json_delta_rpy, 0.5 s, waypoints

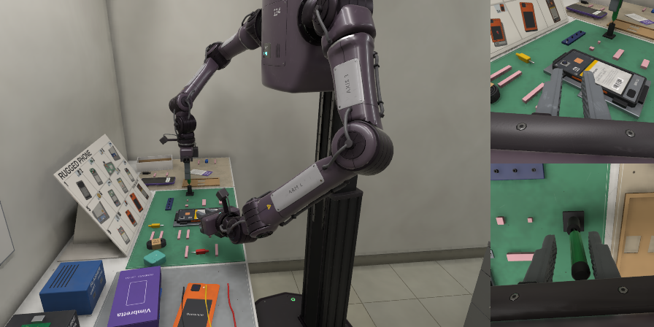R 351 -337 89, 3 0 -100, -16 -99 0, 34. L 354 6 90, 31 -93 -21, -95 -31 0, 20. Base. Camera 504 862 562, -30 -89 -34, -95 32 0

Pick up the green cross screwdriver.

{"right": {"position": {"x": 0.0, "y": -1.1, "z": 70.1}}, "left": {"position": {"x": -0.1, "y": 0.0, "z": 0.1}, "rotation": {"roll": -0.1, "pitch": 0.0, "yaw": 0.0}}}
